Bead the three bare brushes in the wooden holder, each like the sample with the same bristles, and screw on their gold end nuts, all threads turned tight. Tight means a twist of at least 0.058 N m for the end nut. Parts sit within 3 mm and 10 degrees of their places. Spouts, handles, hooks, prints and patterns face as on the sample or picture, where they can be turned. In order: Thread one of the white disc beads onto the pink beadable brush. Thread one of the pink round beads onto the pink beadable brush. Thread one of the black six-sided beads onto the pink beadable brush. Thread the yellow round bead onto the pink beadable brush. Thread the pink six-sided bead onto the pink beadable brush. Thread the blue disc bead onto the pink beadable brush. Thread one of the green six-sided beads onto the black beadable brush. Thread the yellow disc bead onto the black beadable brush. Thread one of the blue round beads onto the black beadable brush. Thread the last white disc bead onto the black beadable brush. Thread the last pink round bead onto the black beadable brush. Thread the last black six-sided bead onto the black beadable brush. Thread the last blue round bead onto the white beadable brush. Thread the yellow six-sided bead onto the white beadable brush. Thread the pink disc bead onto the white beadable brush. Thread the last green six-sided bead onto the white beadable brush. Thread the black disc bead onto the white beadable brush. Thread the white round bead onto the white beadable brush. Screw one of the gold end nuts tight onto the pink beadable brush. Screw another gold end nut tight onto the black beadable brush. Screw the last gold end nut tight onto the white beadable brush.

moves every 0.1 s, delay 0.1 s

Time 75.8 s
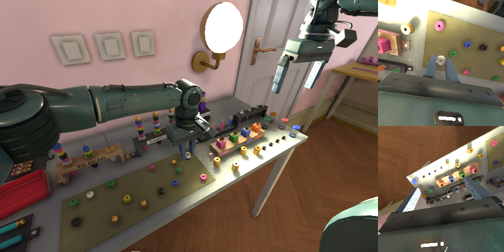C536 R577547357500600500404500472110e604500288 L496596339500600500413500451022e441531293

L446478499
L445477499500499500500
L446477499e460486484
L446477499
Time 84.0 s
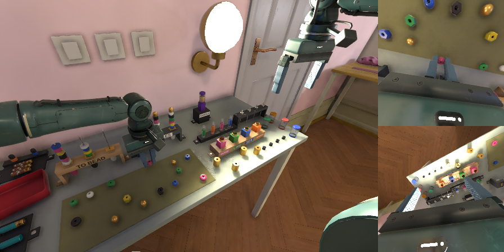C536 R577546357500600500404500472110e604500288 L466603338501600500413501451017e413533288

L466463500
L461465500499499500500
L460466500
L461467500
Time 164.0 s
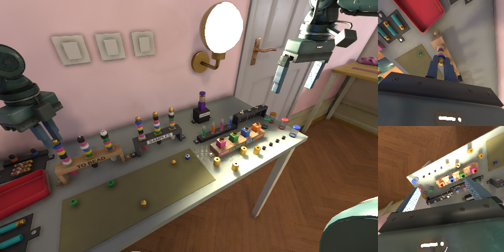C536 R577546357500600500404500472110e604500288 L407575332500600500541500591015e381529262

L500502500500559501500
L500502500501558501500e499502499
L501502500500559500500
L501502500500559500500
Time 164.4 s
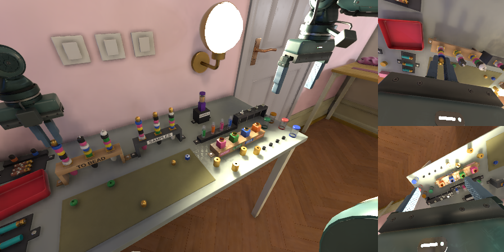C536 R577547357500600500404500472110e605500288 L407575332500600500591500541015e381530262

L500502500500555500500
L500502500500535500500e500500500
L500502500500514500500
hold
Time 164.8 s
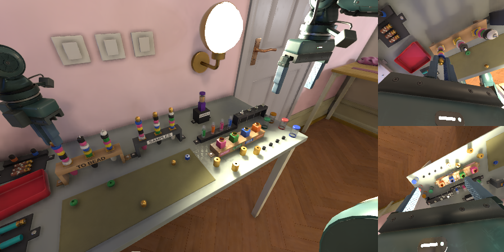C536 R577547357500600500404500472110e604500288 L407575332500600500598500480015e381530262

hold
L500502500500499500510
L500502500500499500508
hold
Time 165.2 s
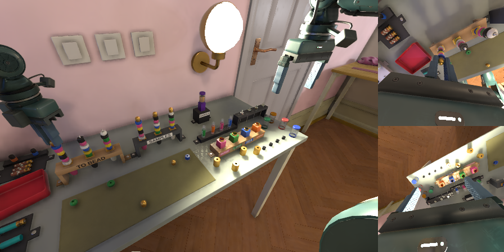C536 R577546357500600500404500472110e604500288 L407576332500600500598500479020e381530262

hold
L500499500500496500500
L500499500500477500500
L500499500500456500500
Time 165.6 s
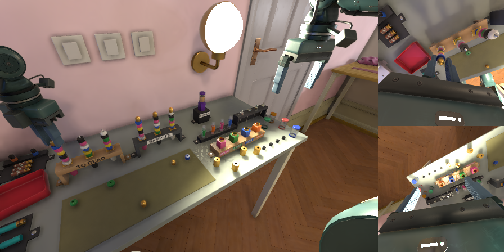C536 R577546357500600500404500472110e604500288 L407576332500600500599500484023e381530262

L500500500500444500500e500497499
L500499500500442499500
L501499500500441499500
L500500500499441500500e501496500
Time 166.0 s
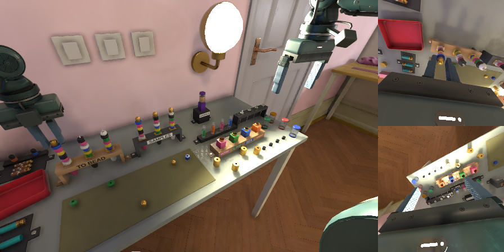C536 R577546357500600500404500472110e604500288 L407575332500600500574500567023e381530262

L500500500499442500500
L500499501500442500500
L500500500500442500500e500496498
L500500500500441499500
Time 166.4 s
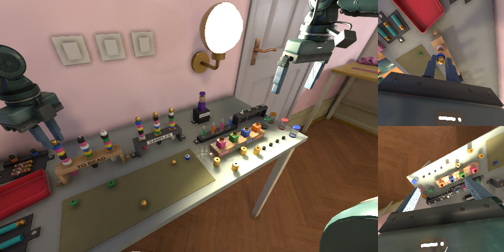C536 R577547357500600500404500472110e605500288 L407576332500600500511500599023e381529262

L500499500500441499500
L500500500500442500500
L500500500500441500500e501495500
L501500500500441499500
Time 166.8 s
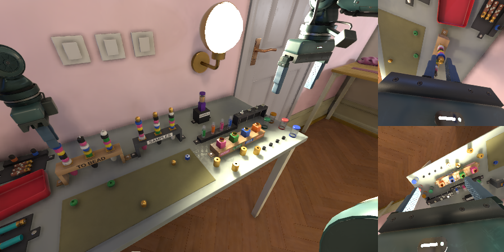C536 R577547357500600500404500472110e605500288 L407576332500600500434500575023e381528262

L500500500500441499500
L500501500499442499500e501496500
L500500500499442500500
L500499500500441500500
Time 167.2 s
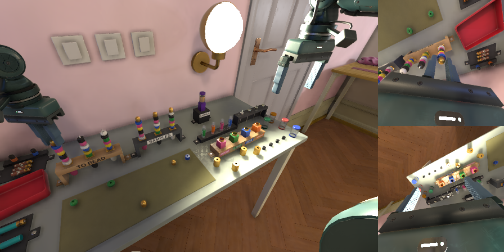C536 R577547357500600500404500472110e605500288 L407576332500600500400500491023e382525261

L500500500500441500500e501496500
L499500500500441499500
L500500500500442499500
L500500500500442499500e501495500
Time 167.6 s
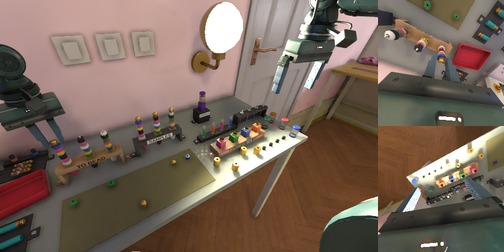C536 R577547357500600500404500472110e604500288 L407575332500600500432500427023e382524261

L500500500500441500500
L500499501500441500500
L500500500500441500500e502495501
L500500500500441499500
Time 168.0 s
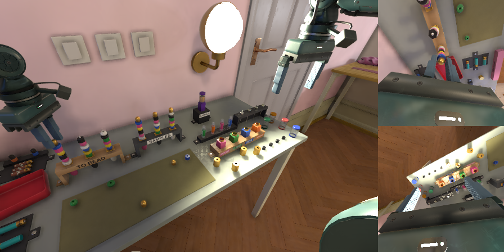C536 R577547357500600500404500472110e605500288 L407575332500600500509500400023e382523261

L501500500500442499500
L500500500500445500500e502494500
L500500500500464500500
hold
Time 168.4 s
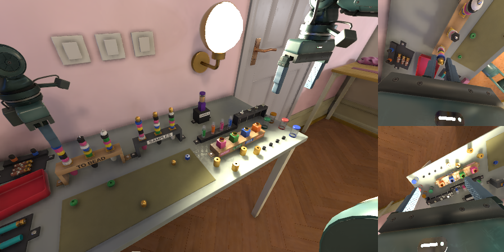C536 R577547357500600500404500472110e605500288 L407575332500600500577500436023e383521261

hold
L499500500500500500500
L500500500500500500477
hold
hold
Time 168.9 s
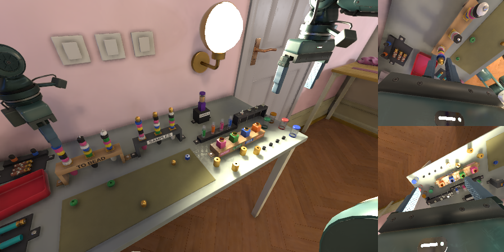C536 R577547357500600500404500472110e604500288 L407575332500600500580500440022e383520261

hold
hold
hold
L500501500500523500500
L500501500500546500500
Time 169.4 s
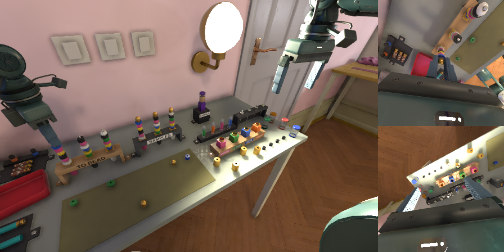C536 R577547357500600500404500472110e605500288 L407575332500600500580500440016e383520261

L499501500500558500500e499503500
L499502500500559501500
L500502501501558501500
L500502501501558500500
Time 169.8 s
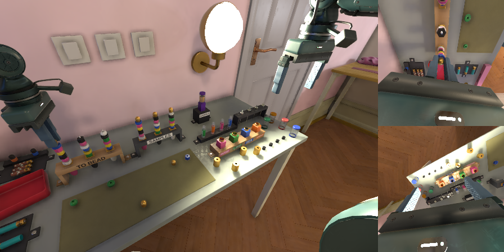C536 R577547357500600500404500472110e604500288 L407575332500600500519500402016e382522261

L500502501500559500500e499504500
L500502500500559501500
L500502500501559501500
L500502500500558500500
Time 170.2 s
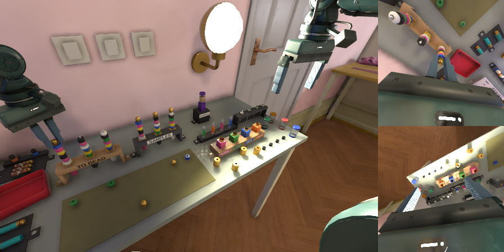C536 R577547357500600500404500472110e604500288 L407576332500600500440500420016e382524261

L500502501500558500500e500503501
L500503501500559501500
L500503500500559501500
L500503500500559500500e499504500
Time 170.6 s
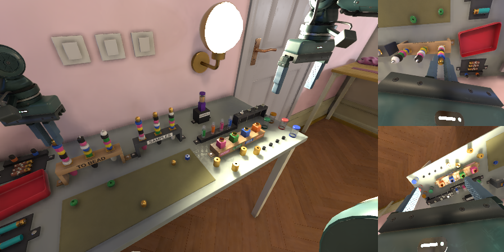C536 R577547357500600500404500472110e604500288 L407575332500600500401500490016e381525261

L500503500500558500500
L500503500500559501500
L500503500500558501500e500503501
L500503500500558501500
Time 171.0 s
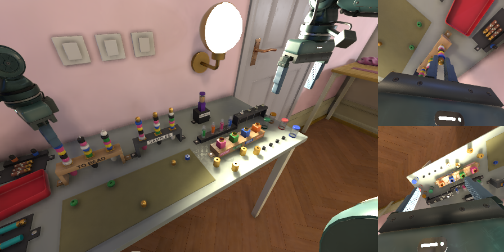C536 R577547357500600500404500472110e604500288 L407576332500600500426500567016e381527262

L500503500500559500500
L500503500500559500500e500503501
L500503501500558500500
L500503501501559501500
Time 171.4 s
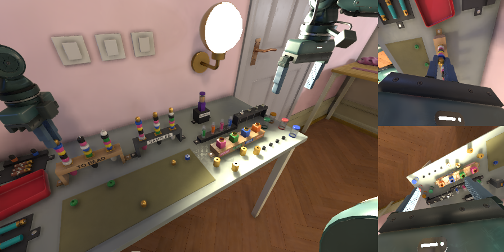C536 R577547357500600500404500472110e604500288 L407575332500600500511500599016e381528262

L500503500501559501500e499503500
L500502500500559500500
L500502500500558500500
L500502500500558500500e500502501
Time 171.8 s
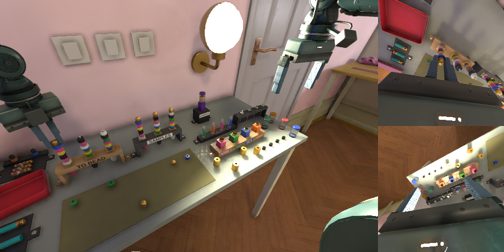C536 R577546357500600500404500472110e604500288 L407576332500600500574500567016e381529262

L500502500501559501500
L500502500500555501500
L500502500500535500500
L500502500500514500500
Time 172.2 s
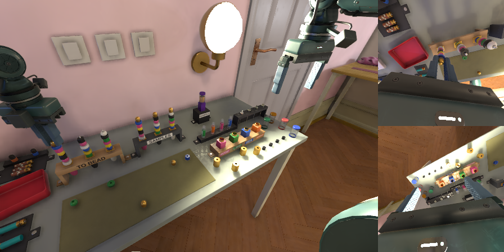C536 R577547357500600500404500472110e605500288 L407576332500600500600500492016e381531262

hold
hold
L500502500500500500510
L500502500500500500507
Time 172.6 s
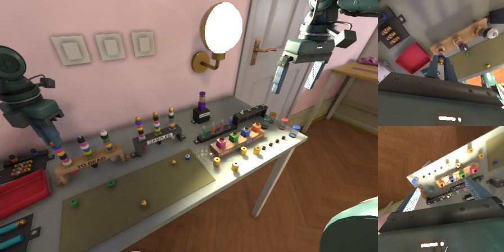C536 R577547357500600500404500472110e605500288 L407576332500600500598500479016e381531262

hold
hold
L500500500500496500500
L500500500500476500500e501496501
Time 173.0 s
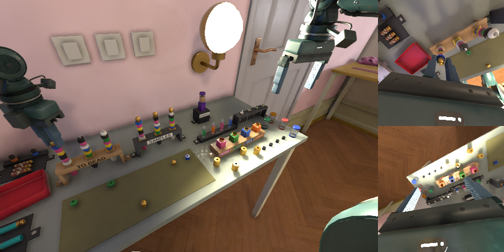C536 R577547357500600500404500472110e605500288 L407576332500600500598500479023e381531262

L500499500500455500500
L500498500500444500500
L500499500500442499500e500497499
L500500500500442499500
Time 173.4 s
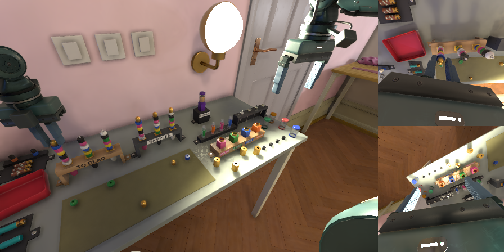C536 R577547357500600500404500472110e604500288 L407576332500600500591500541023e381530262

L500499500500442499500
L500499500499442500500e501496500
L500500500499441500500
L500500500500441500500
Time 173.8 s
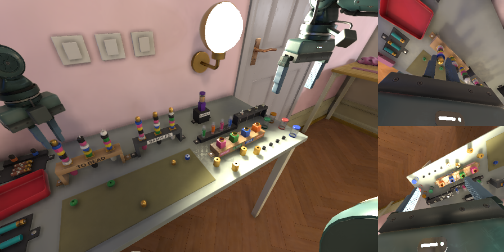C536 R577546357500600500404500472110e605500288 L407576332500600500541500591023e381529262

L500500500500442500500e500497499
L500500500500442499500
L501500500500442499500e501495500
L500501500500441499500
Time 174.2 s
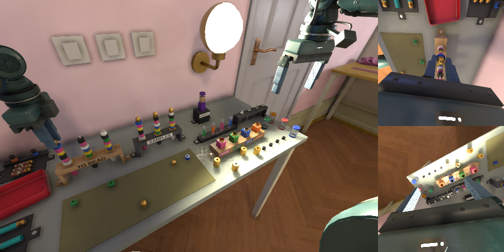C536 R577547357500600500404500472110e605500288 L407576332500600500461500592023e381528262

L500500500500441500500
L500499500500441500500e501495500
L500500500499441499500
L500500500500441499500
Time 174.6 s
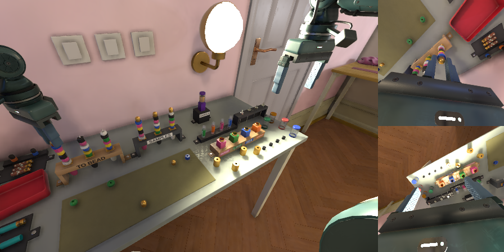C536 R577546357500600500404500472110e605500288 L407576332500600500402500522023e381526261

L500500500500442500500e501496500
L500499500500442500500
L500499500500446499500
L500501500500464499500
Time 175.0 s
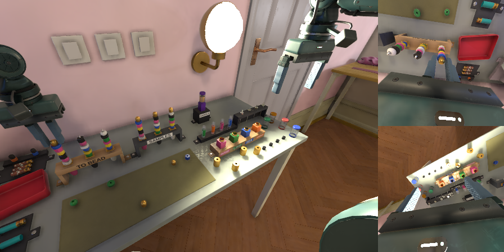C536 R577546357500600500404500472110e604500288 L407575332500600500412500452023e381525261

hold
hold
hold
L500500500500500500477
